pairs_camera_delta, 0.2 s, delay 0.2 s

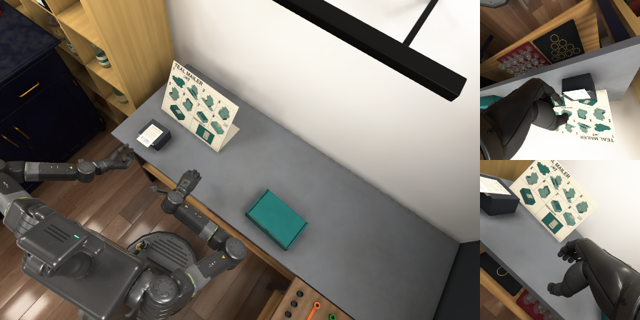R -239 106 1310, 1 20 98, 38 -91 18, 61, tips 15 9 125, 21 85 125, 4 85 125, -12 86 122, -28 87 109. L -528 -55 1327, 50 -80 32, -32 -52 -79, 10, tips 15 -29 125, 16 -65 125, 6 -44 75, -10 -40 66, -21 -39 60. Base. Camera 1374, 8 -40 -91

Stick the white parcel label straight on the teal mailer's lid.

R: position x=+0 y=+0 z=+0 rotation rx=+0.1 ry=-0.1 rz=+0.0 grip=-1 thumb thumb_x=+0 thumb_y=+0 thumb_z=+0 index index_x=+0 index_y=+0 index_z=+0 middle middle_x=+0 middle_y=+0 middle_z=+0 ring ring_x=+0 ring_y=+0 ring_z=+0 little little_x=+0 little_y=+0 little_z=+0 | L: position x=-1 y=-2 z=+43 rotation rx=+9.3 ry=-17.4 rz=+13.2 grip=+1 thumb thumb_x=+0 thumb_y=+0 thumb_z=+0 index index_x=+0 index_y=+0 index_z=+0 middle middle_x=+0 middle_y=+0 middle_z=+0 ring ring_x=+0 ring_y=+0 ring_z=+0 little little_x=+1 little_y=+0 little_z=+0 | base forward=+0 left=+0 turn_left=+0.0
